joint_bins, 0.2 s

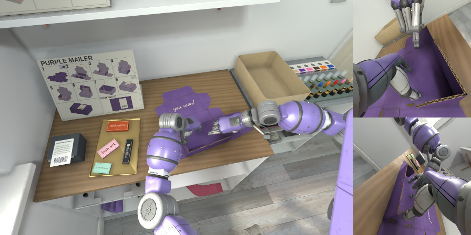R joints 110 48 -79 108 82 -45 -24, 553 -50 878, 33 9 -94, 20 97 16, 51, tips 15 1 124, 15 90 126, 6 44 74, -10 41 66. L joints 97 24 -54 70 82 -73 -41, 617 50 817, 1 0 -100, -26 97 -1, 43, tips 15 -8 124, 15 -88 126, 6 -44 71, -10 -41 64. Torso joints 318. Base. Camera 269 273 1548, 53 -22 -82, -39 -92 0

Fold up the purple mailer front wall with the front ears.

128 118 127 125 141 120 104 122 128 129 128 128 128 128 128 128 128 128 128 128 128 128 128 128 128 128 128 115 128 127 128 128 129 128 128 128 128 128 128 127 128 128 128 128
